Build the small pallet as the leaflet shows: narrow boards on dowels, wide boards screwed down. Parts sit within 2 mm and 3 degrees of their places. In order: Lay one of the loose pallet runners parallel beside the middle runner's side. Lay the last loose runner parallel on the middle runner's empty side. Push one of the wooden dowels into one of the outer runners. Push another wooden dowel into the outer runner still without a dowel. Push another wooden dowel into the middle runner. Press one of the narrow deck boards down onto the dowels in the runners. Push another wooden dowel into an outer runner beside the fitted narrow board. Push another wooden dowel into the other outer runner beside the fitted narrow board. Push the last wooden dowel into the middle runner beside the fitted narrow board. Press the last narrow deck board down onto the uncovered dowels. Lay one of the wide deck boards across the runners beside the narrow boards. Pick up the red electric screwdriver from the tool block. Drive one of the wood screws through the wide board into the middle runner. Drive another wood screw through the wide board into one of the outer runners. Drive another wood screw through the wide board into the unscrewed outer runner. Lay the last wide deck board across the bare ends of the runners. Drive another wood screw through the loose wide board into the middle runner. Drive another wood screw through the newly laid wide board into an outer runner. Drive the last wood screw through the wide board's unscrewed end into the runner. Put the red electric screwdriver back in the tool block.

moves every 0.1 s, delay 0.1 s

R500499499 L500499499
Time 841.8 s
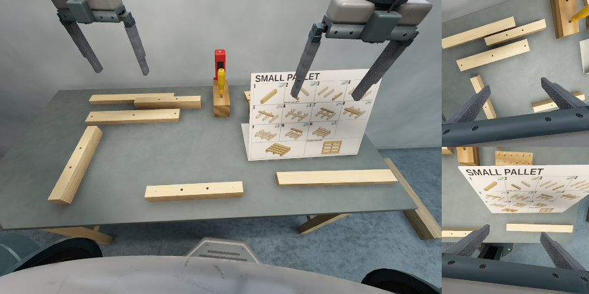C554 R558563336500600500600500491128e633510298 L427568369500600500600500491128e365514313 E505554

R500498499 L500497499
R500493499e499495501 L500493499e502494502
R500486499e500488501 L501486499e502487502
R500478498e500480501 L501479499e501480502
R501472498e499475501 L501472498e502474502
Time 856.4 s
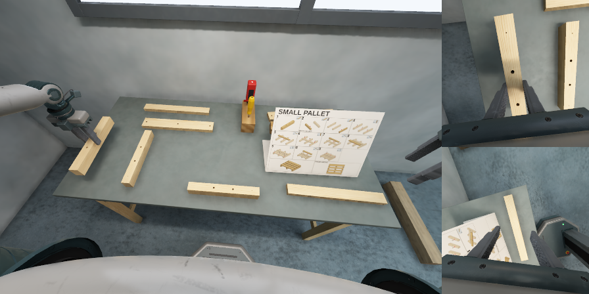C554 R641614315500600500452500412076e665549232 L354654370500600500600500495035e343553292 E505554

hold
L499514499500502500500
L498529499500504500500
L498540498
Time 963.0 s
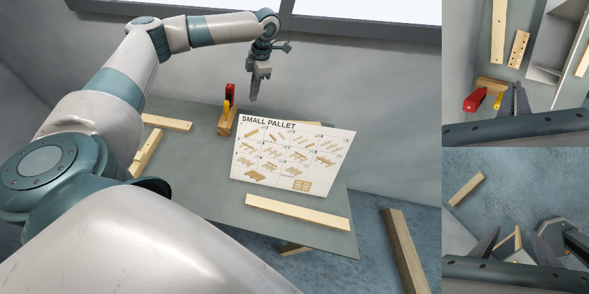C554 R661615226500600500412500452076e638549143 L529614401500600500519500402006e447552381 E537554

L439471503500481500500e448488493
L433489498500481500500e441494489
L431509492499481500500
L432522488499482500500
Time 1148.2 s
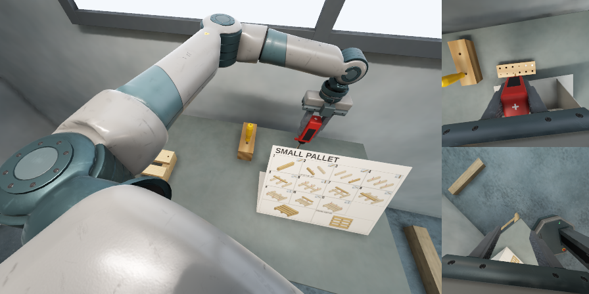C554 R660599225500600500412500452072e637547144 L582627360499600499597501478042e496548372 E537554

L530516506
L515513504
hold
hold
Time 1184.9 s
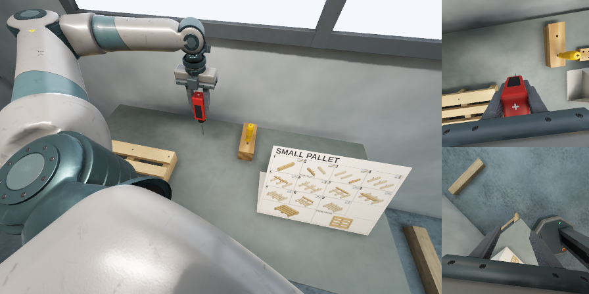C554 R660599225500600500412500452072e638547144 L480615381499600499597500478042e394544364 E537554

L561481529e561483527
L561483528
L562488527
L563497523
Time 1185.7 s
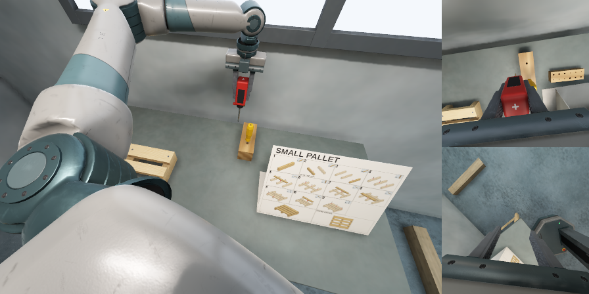C554 R660599225500600500412500452072e638547144 L518611396499600499597501478042e435538379 E537554

L542532506e546515504
L528521503e532510502
Le518507501
L503503500
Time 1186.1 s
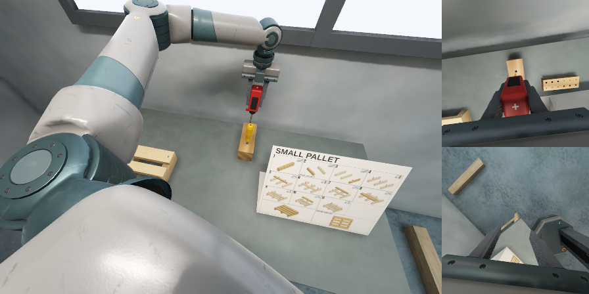C554 R660599225500600500412500452072e638547144 L533622399499600499597501478042e450542381 E537554

hold
hold
L499499500
L499502500
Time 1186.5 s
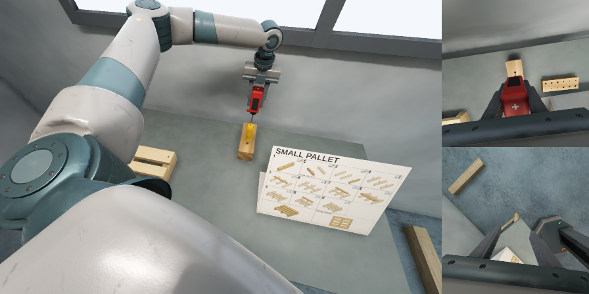C554 R660599225500600500412500452072e638548144 L534623399500600500597500478042e451543381 E537554

L499507500
L498512500
L497514500
L497514500
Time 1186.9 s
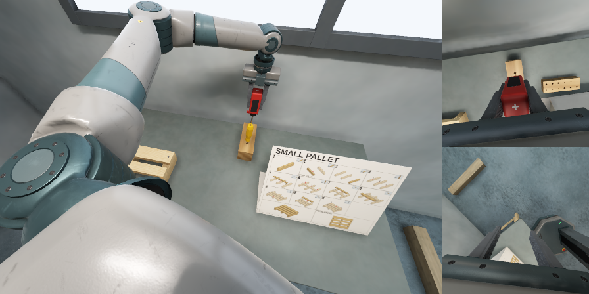C554 R660600225500600500412500452072e638547144 L534626399500600500597500478042e451545381 E537554

L498513499
L498511499
L499509499
L499513500e505505500
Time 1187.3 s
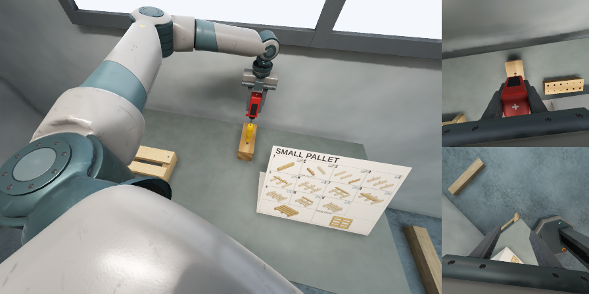C554 R660599225500600500412500452072e638547144 L534631399500600500597500478042e452547381 E537554

L499522500e505509500
L498530499
L499534499
L498530500
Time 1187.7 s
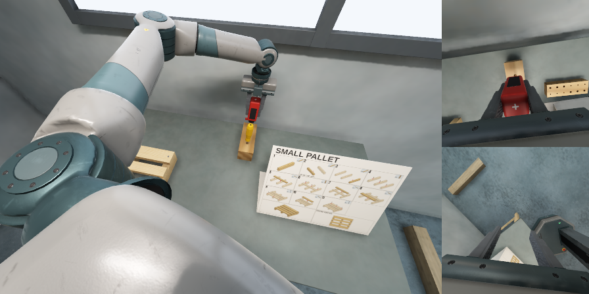C554 R660599225500600500412500452072e638547144 L534637399500600500597500478042e453549381 E537554

L499523500
L498514500
hold
hold
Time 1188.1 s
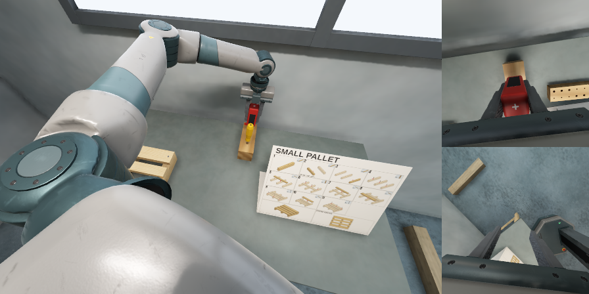C554 R660599225500600500412500452072e638547144 L534646399500600500597500478042e454554381 E537554

hold
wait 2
L499500499500500500520
hold
hold
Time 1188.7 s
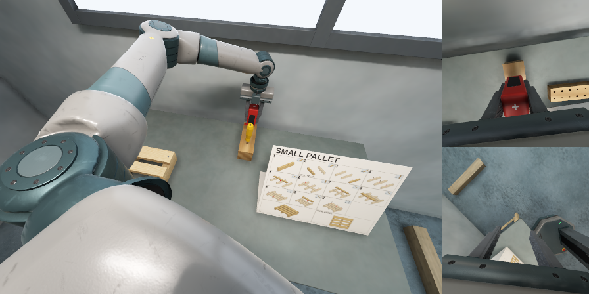C554 R660599225500600500412500452072e638547144 L534646399500600500597500478042e454555381 E537554

hold
L499491500
L499475500
L499459500e496479501
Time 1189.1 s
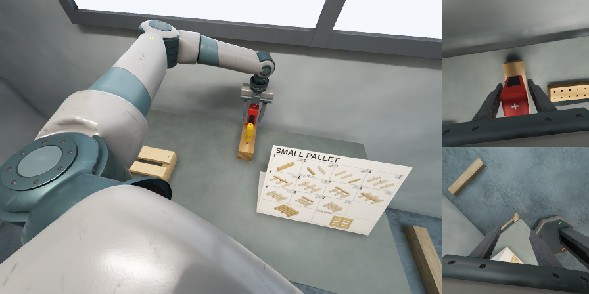C554 R660599225500600500412500452072e638547144 L534645399500600500597500478062e454555381 E537554

L498450500e496474500
L498445499e497473500
L497445498e496473499
L491450489e490476499
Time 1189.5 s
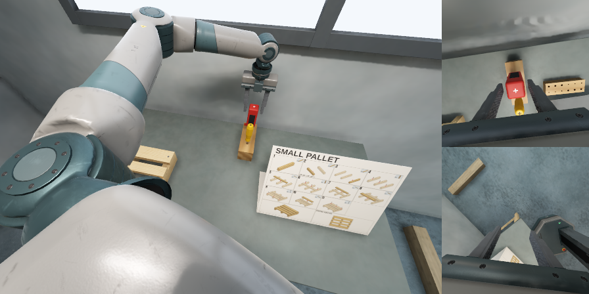C554 R660600225500600500412500452072e638548144 L534630399500600500597500478062e452548381 E537554

L480462475e478481498
L469473461e466486497
L461483452e461491496
L458487448e460493495
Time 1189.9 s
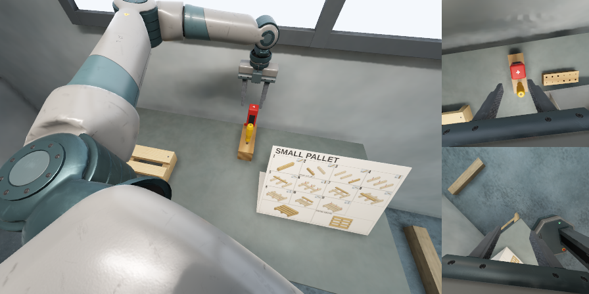C554 R660600225499600500412500452072e638547144 L528618391500600500597500478062e445540381 E537554

L458489446e460495494
L460490449e463495493
L464491453
L472493464
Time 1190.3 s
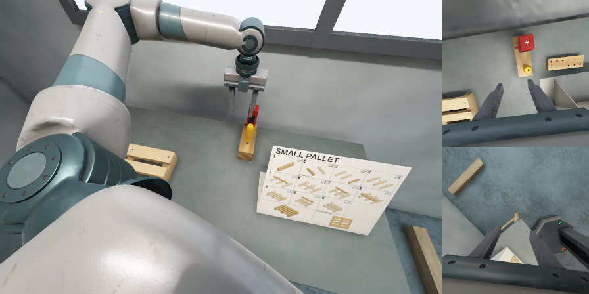C554 R660600225500600500412500452072e638547144 L517615377500600501597500477062e432538379 E537554

L482496478
hold
hold
hold
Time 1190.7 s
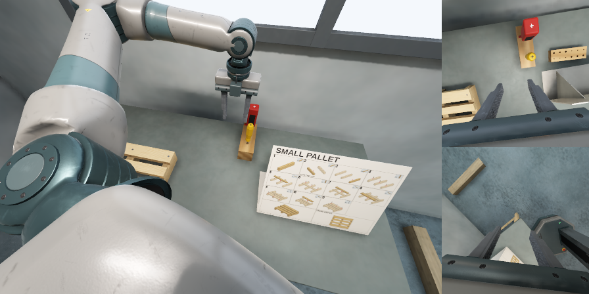C554 R660599225500600500412500452072e638547144 L510613368500600500597500478062e426537377 E537554

hold
hold
hold
L499499499
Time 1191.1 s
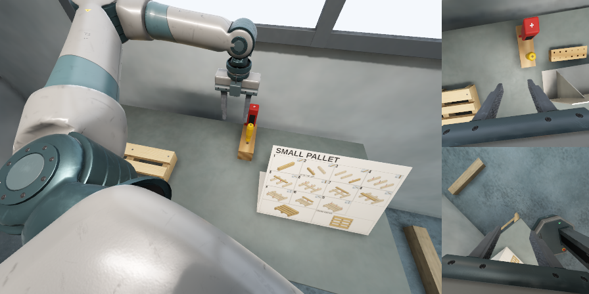C554 R660599225500600500412500452072e638547144 L510613368500600500597500478062e425537377 E537554

hold
hold
hold
hold
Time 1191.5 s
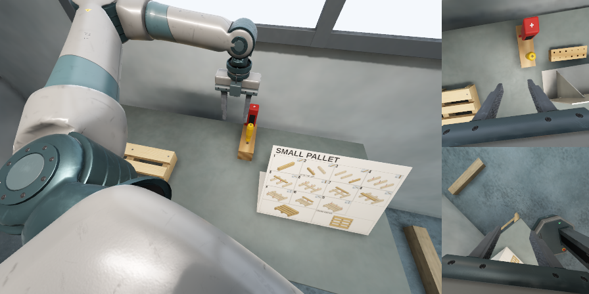C554 R660599225500600500412500452072e638547144 L510613367500600500597500478062e426537377 E537554

done
